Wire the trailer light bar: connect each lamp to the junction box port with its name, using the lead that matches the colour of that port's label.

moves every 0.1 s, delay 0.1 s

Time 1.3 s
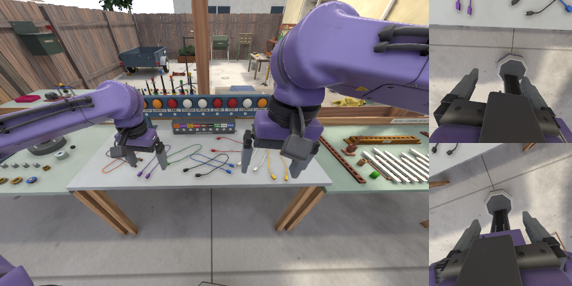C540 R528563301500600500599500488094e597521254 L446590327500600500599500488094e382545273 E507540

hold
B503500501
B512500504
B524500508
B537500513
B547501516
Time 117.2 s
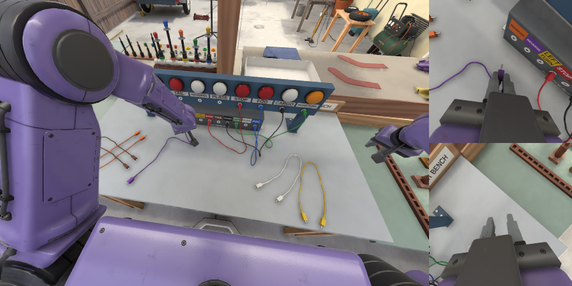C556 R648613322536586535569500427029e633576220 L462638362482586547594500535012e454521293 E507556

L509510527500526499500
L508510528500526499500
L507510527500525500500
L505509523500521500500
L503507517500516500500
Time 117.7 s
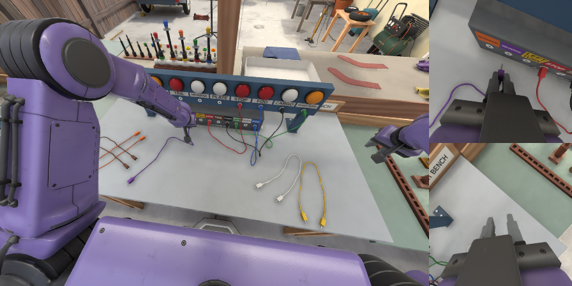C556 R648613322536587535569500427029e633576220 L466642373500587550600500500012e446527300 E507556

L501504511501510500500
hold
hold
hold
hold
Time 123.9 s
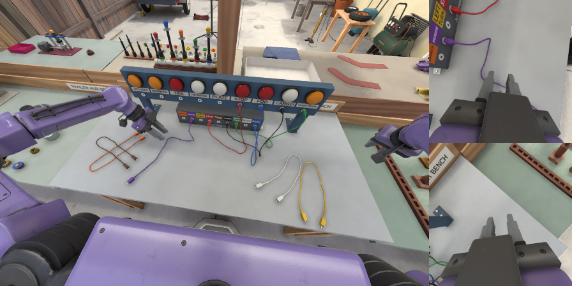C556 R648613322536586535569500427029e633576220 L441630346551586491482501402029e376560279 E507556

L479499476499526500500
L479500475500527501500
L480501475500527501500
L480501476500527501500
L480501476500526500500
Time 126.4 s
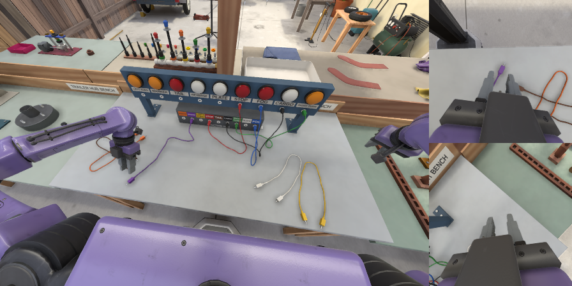C556 R648613322536586535569500427029e633576220 L409639308480586454408500539029e371568270 E507556

L497510495500525500500
L498510497500522500500
L499508498500517500500e500505501
hold
L500502499500505500500
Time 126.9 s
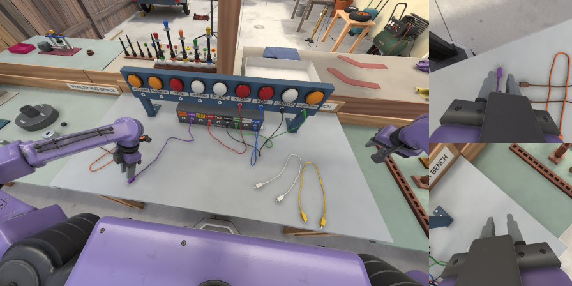C556 R648613322536586535569500427029e633576220 L408643306467586462425500567029e370569270 E507556

hold
hold
hold
L498514497500496500500
L496527495499491501500
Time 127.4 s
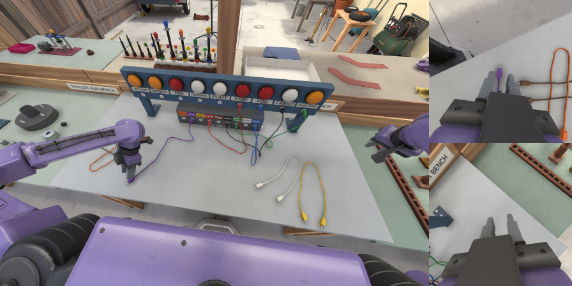C556 R648613322536586535569500427029e633576220 L408643306465586464428500570029e370569270 E507556

L495532495
L497528497
L499518499
L500511500501499500500
hold
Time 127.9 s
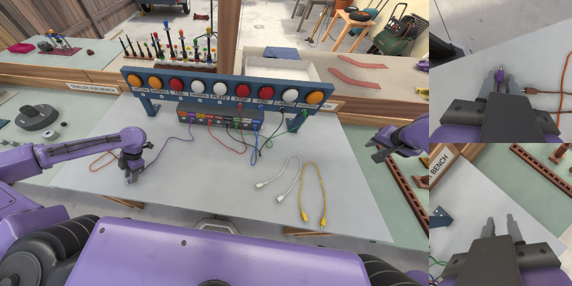C556 R648613322536586535569500427029e633576220 L407653304467586460423500564029e371570272 E507556

hold
hold
L500500500500500499471
hold
hold
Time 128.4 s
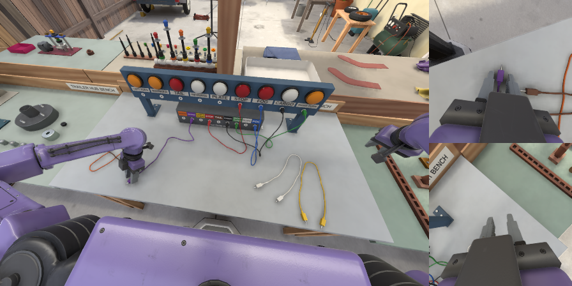C556 R648613322536586535569500427029e633576220 L407654304468586461423500563015e371570272 E507556

L500500500500500500500
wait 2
L500495500500496500500
L500490500500491500500
L501483501500483500500
L502479502500478500500
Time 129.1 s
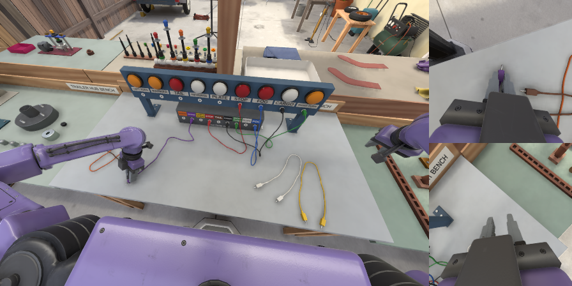C556 R648613322536587535569500427029e633576220 L407653304469586460421500561012e371570272 E507556

L504476504500475500500
L505475505499474500500
L507476507499473500500
L509477508499473500500
L510478509500473500500
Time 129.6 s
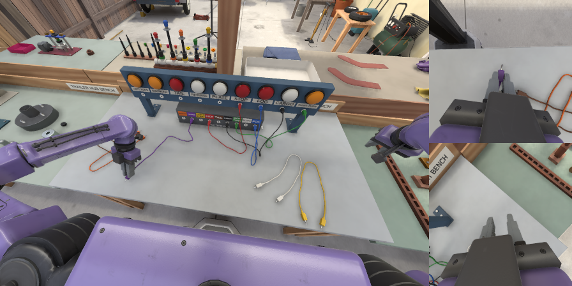C556 R648613322536586535569500427029e633576220 L409644306484586452405500533012e370570269 E507556

L512478509500473500500
L513479510500473500500
L515480512500473500500
L516482513500473500500
L517483514500473500500
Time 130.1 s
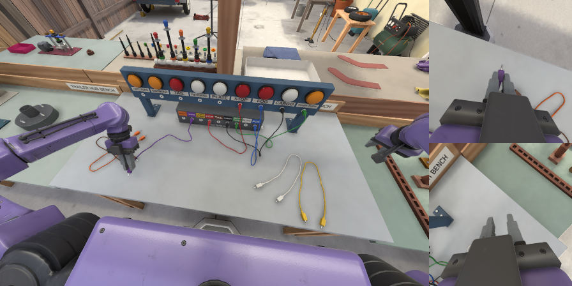C556 R648613322536586535569500427029e633576220 L413636310502586449400500496012e370568268 E507556

L518483515500473500500
L519484515500473500500
L521485516500474500500
L522485517500473499500
L522486518500473499500
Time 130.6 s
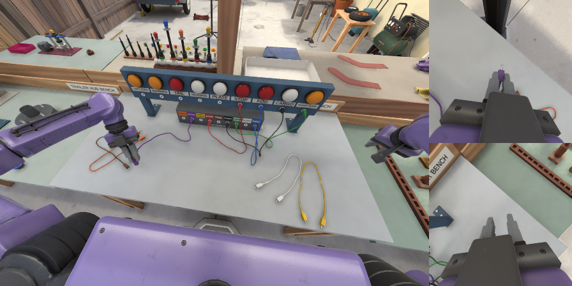C556 R648613322536586535569500427029e633576220 L420629316520586454408500460012e370567268 E507556

L523487519500473500500
L524488519500473500500
L525488520500473500500
L525489521500473500500
L525490521500473499500e501500503
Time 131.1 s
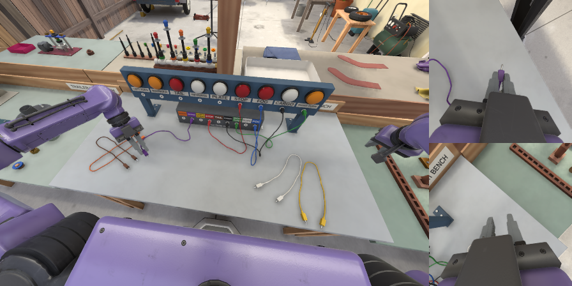C556 R648613322536586535569500427029e633576220 L429624323535586464429500430012e371565270 E507556

L525491522500473500500
L526491522500473500500
L526491522500473500500
L527492523501473500500
L527493523501473499500
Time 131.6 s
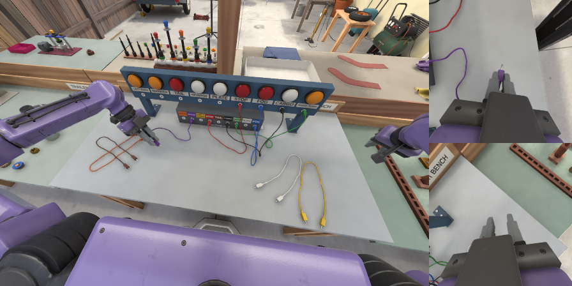C556 R648613322536586535569500427029e633576220 L440620332546586479459499409012e372564272 E507556

L527493524501473499500
L527494524500473499500
L526494524500473500500
L526495524500473500500
L526495524501473500500
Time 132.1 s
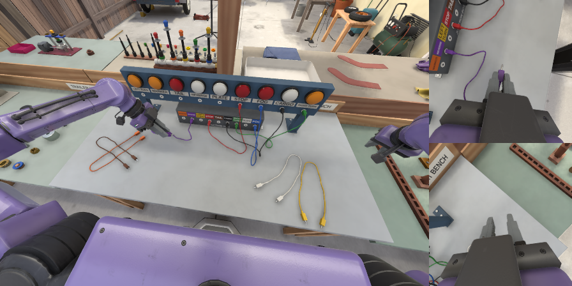C556 R648613322536586535569500427029e633576220 L450618341550586497494499400012e374560275 E507556

L526496525501473500500
L525496525501473500500
L524496526500473500500
L524497525500473500500
L523498525500473500500e522478519
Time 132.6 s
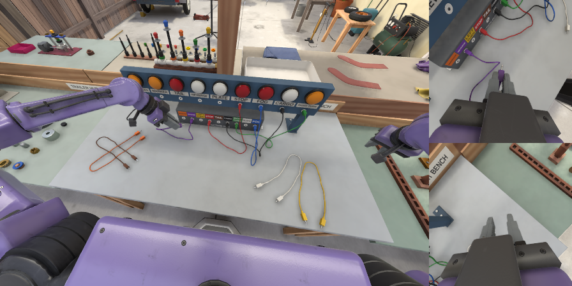C556 R648613322536586535569500427029e633576220 L460616351548587515531500405012e379553281 E507556

L522498526501473500500
L521498526501473500500
L520498526501473500500
L520498525500473499500
L519499525500473500500
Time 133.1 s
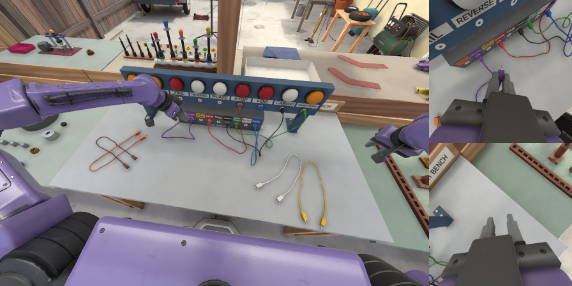C556 R648613322536586535569500427029e633576220 L469615361539587532563500422012e389543289 E507556

L517498525500473500500e542474517
L515499525500473500500
L514499525500473500500
L513500524500473500500
L511500524501473500500
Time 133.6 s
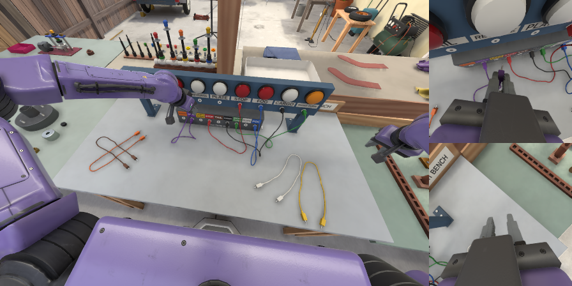C556 R648613322536586535569500427029e633576220 L475615371525587543587500450012e405533296 E507556

L510500523501474500500
L507500520501478500500
L505500515500483500500
hold
hold
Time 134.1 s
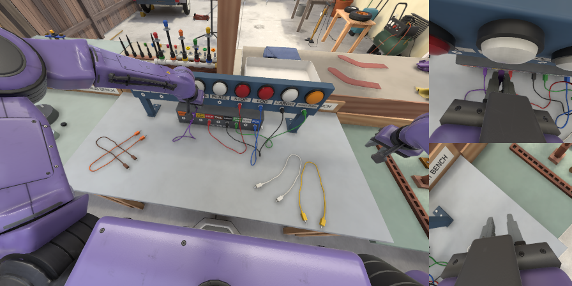C556 R648613322536587535569500427029e633576220 L479615380509587549598500481012e423527299 E507556

hold
hold
hold
L500500504501499499500e498502502
L500500507502499499500e499503503
L500500509
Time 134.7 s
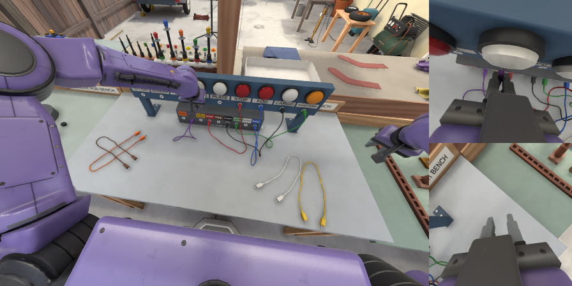C556 R648613322536586535569500427029e633576220 L479616381507587549599500485012e425527300 E507556

L500500509
L501499510
L502499511
L502499514
L503499518
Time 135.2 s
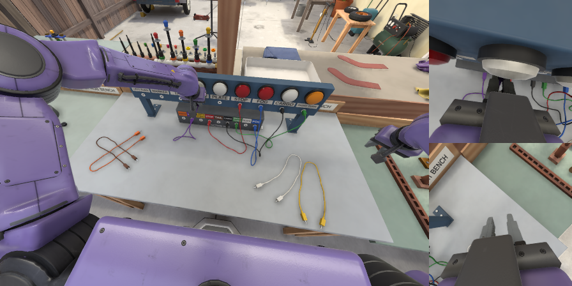C556 R648613322536586535569500427029e633576220 L480616384508586550599499486012e425529302 E507556

L502499518502500500500
L502500518505500499500
L502500516507500499500
L502500513507500499500
L501499509504500499500
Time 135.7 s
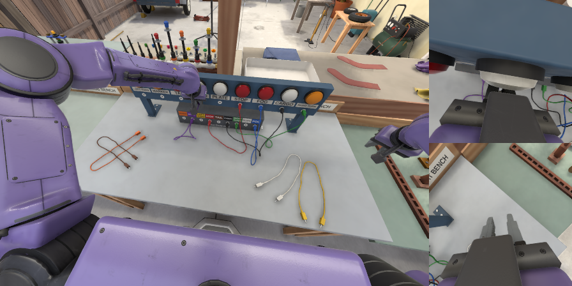C556 R648613322536586535569501427029e633576221 L480616388507586550599500486012e427531305 E507556

L500499505501500500500
L500499504500500500500
hold
hold
hold
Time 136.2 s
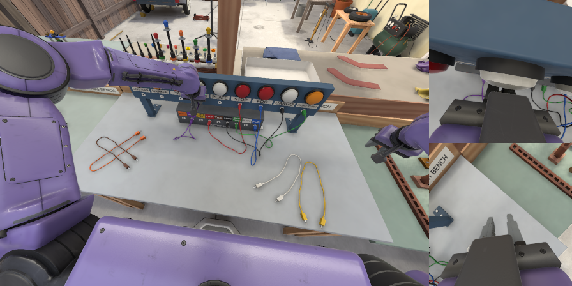C556 R648613322536586535569500427029e633576220 L480616387507586550599500486012e427530303 E507556

hold
L501499504501500500517
hold
hold
hold
L498499496500503500500
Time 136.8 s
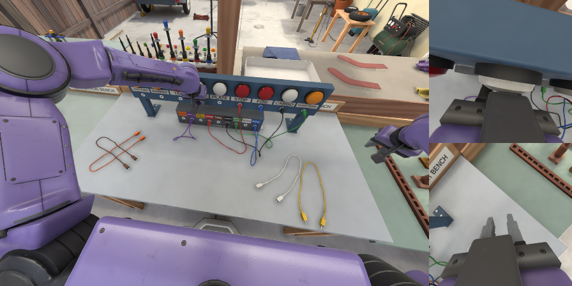C556 R648613322536587535569500427029e633576220 L480616387507586551599500486029e427530303 E507556

L497497490500507500500
L493495481500513500500e470499490
L487492473500519500500
L481492466500523500500
L475493463500526500500
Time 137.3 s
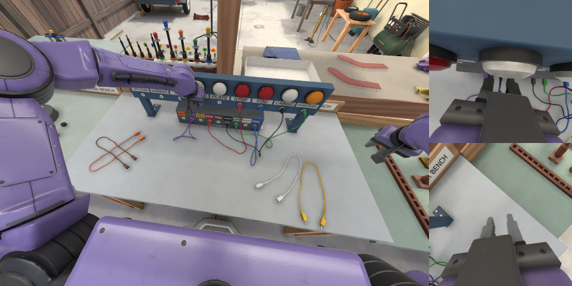C556 R648613322536587535569500427029e633576220 L478614383513586550597500475029e420530300 E507556

L471496463500527500500
L466498464499527500500
L463501464499527500500
L459503465499527500500e436542466
L456506465500527500500
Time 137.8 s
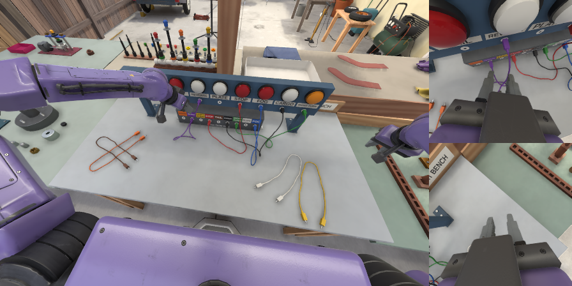C556 R648613322536587535569500427029e633576220 L467612369529586542582500443029e395535290 E507556

L453508467500527500500
L450510468500527500500
L449512469499527500500
L448514470499528501500
L447516471499528501500
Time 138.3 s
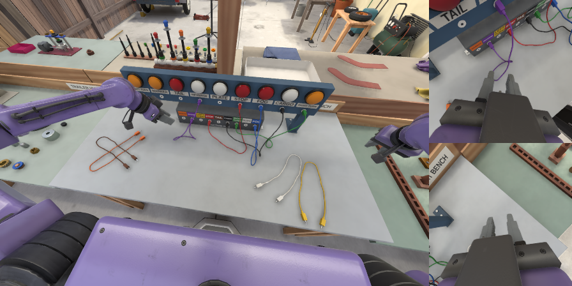C556 R648613322536587535569500427029e633576220 L449615356543586529557500418029e375555274 E507556

L447517473499528501500
L447519474499527500500
L448519476500527500500
L449520477500527500500
L450521479500527501500
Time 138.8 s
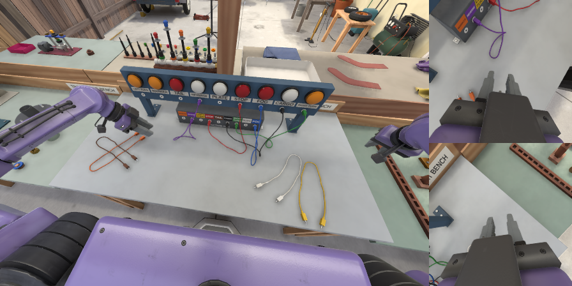C556 R648613322536587535569500427029e633576220 L429621345550586512523500403029e368571262 E507556

L452523481499527501500
L455523483499527501500
L459524484499527501500
L463523486500528501500
L468524488500527501500
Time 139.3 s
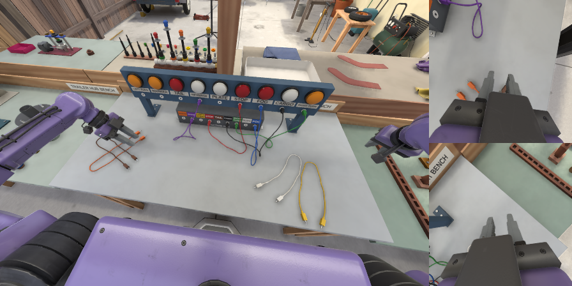C556 R648613322536586535569500427029e633576220 L410630338551586494486501401029e367575259 E507556

L473523491500527501500
L478524493500527501500
L484522496500525500500
L489520497500523500500
L494515499500517500500
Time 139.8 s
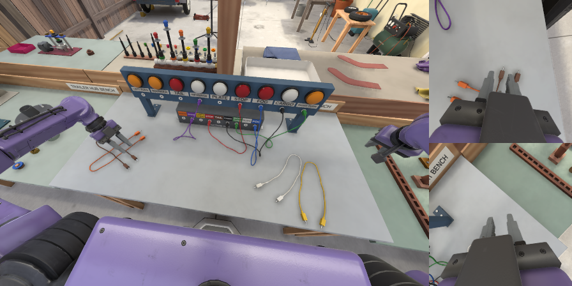C556 R648613322536586535569500427029e633576220 L400639334544586476451500413029e370567267 E507556

L497509499500511501500
L499504500
hold
hold
L500500500
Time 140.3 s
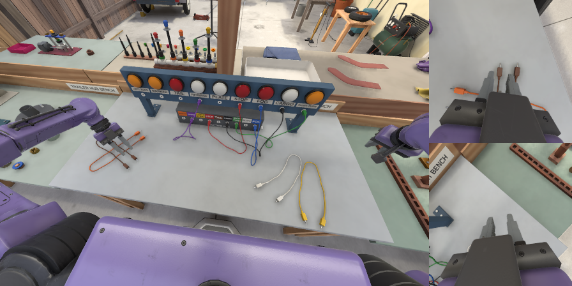C556 R648613322536586535569500427029e633576220 L398643334539586469438500421029e372564273 E507556

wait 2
L504514497500496499500
L508526494500492499500
L508532494
L505528496500495500500
L502519499
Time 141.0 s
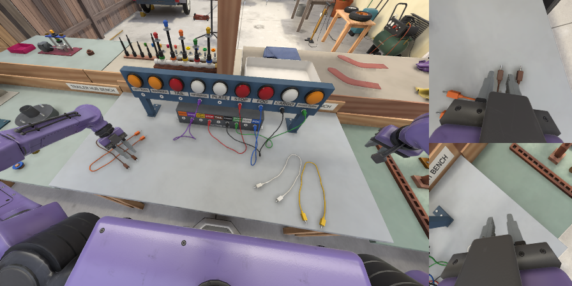C556 R648613322536586535569500427029e633576220 L400650332542586471443500418029e372566273 E507556

L501511500
L500505500
hold
hold
L500500500500500500471
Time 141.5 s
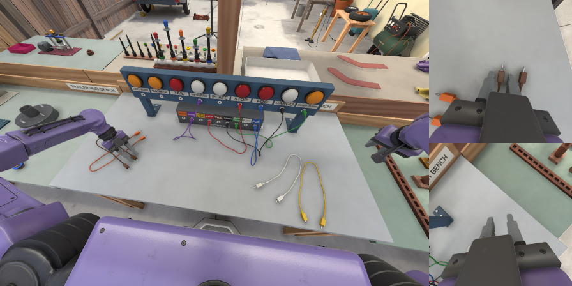C556 R648613322536586535569500427029e633576220 L401654332542586472444500417029e372566274 E507556

L500500500
hold
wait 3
L501494499500495500500
L502487499500490500500
L507479499500484500500
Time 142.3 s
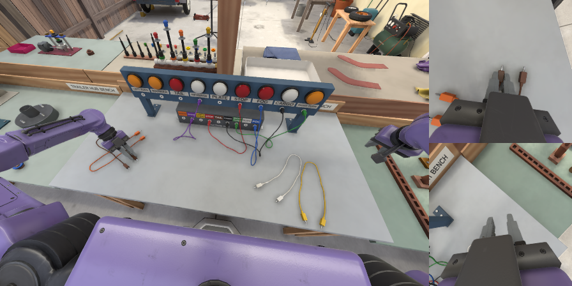C556 R648613322536586535569500427029e633576220 L401654332542586472445500417012e372566274 E507556

L512473499500479500500
L520471499500476500500
L527470500500474500500
L534472500500474499500
L540473501500474499500
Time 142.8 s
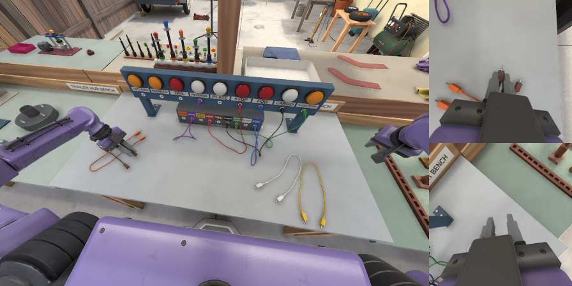C556 R648613322536586535569500427029e633576220 L406644332548587485470500405012e368575260 E507556

L545475502500474499500
L550477503500474500500
L554479504500473500500
L558481505500473499500
L561484506500473499500
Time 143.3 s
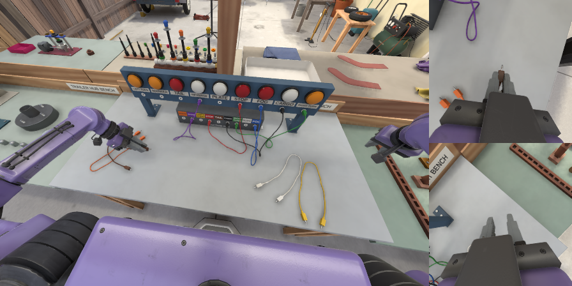C556 R648613322536586535569500427029e633576220 L423635333550587503505500400012e367582253 E507556

L564486508500474499500
L566489510500474499500
L567491512500474499500
L567494514500473499500e522442556
L567497516500473499500e534439563
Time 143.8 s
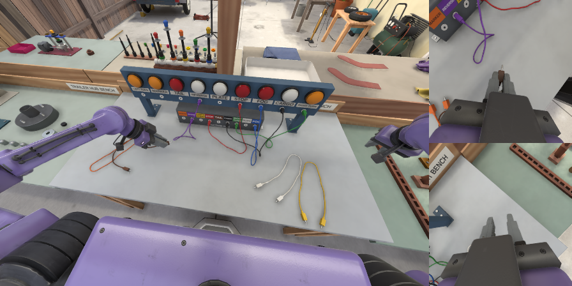C556 R648613322536586535569500427029e633576220 L448629337545587520540500408012e368571263 E507556

L567500518500474499500e547441567
L567503520500474499500e559446568
L565506523500474499500e568455565
L562509526501474499500e574467560
L558512530501474499500e576479553
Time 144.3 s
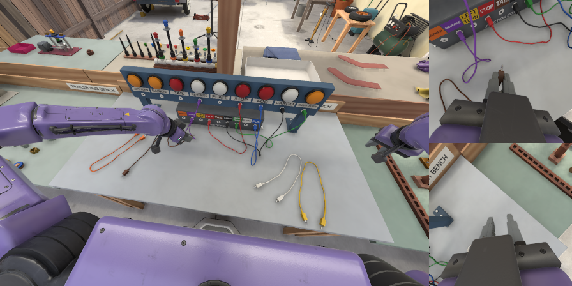C556 R648613322536586535569500427029e633576220 L473629344535587535570500429012e386548288 E507556

L554515533501474499500e577490547
L549518537501474499500e575499540
L544520540501474499500e573507534
L538524544501473500500e570516529
L531526546501474500500
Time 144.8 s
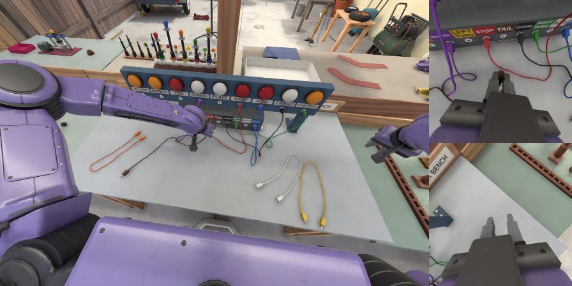C556 R648613322536586535569500427029e633576220 L494635357522587545590500457012e415543307 E507556

L522525541501478500500
L514520533501483500500
L506512521
L502506511500495500500
hold
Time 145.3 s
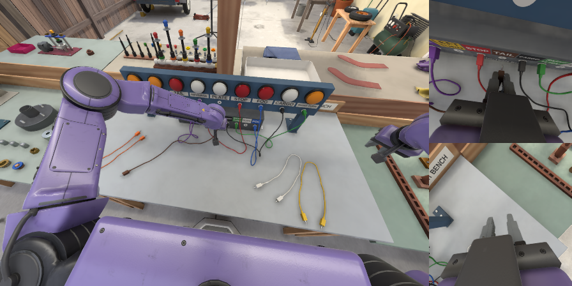C556 R648613322536587535569500427029e633576220 L502644371508586550599500484012e434550314 E507556

hold
hold
hold
L500500504501500500500
L500500507502500500500
L500500510
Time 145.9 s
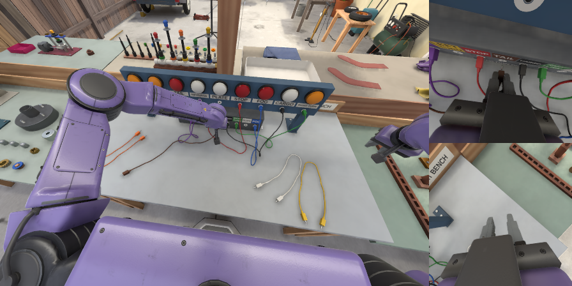C556 R648613322536587535569500427029e633576220 L503645372508587549599500485012e435551314 E507556

L501500510
L501500510
L502500511
L502500514
L503500517
